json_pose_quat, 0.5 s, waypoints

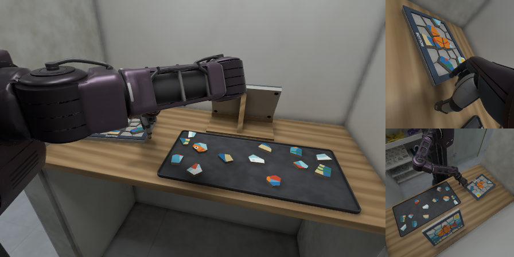R 483 -187 886, 3 0 -100, 90 44 2, 38, tips 12 5 104, 12 74 106, 6 36 62, -8 34 55, -18 33 49. Base. Camera -230 -350 1307, 87 -1 -50, -1 -100 0
{"arm": {"position": [0.483, -0.187, 0.886], "rotation": [0.011, 0.529, 0.849, 0.007], "gripper": 0.038, "thumb": [0.012, 0.005, 0.104], "index": [0.012, 0.074, 0.106], "middle": [0.006, 0.036, 0.062], "ring": [-0.008, 0.034, 0.055], "little": [-0.018, 0.033, 0.049]}, "base": [0.000, 0.000, 0.000]}

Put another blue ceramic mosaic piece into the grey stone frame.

{"arm": {"position": [0.404, -0.283, 0.874], "rotation": [0.009, 0.755, 0.655, 0.008]}}
